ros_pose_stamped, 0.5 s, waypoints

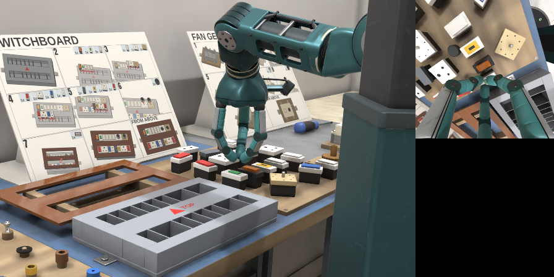R 342 156 66, 0 -1 -100, -96 29 -1, 8, tips 0 -12 153, 11 6 153, -11 6 153. Base. Camera -674 336 340, 97 -11 -23, -11 -99 4
pose: {position: {x: 0.3418, y: 0.1558, z: 0.0659}, orientation: {x: 0.594, y: -0.804, z: 0.007, w: 0.003}}
gripper: {position: 0.0078}
thumb: {thumb_x: 0.0000, thumb_y: -0.0123, thumb_z: 0.1527}
index: {index_x: 0.0105, index_y: 0.0061, index_z: 0.1526}
middle: {middle_x: -0.0106, middle_y: 0.0061, middle_z: 0.1526}
base: {forward: 0.0000, left: 0.0000, turn_left: 0.000}

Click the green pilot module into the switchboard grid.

pose: {position: {x: 0.3339, y: 0.1642, z: 0.0608}, orientation: {x: 0.608, y: -0.794, z: 0.001, w: 0.001}}
gripper: {position: 0.0082}
index: {index_x: 0.0109, index_y: 0.0060, index_z: 0.1527}
middle: {middle_x: -0.0110, middle_y: 0.0060, middle_z: 0.1527}
base: {forward: 0.0002, left: 0.0000, turn_left: 0.000}
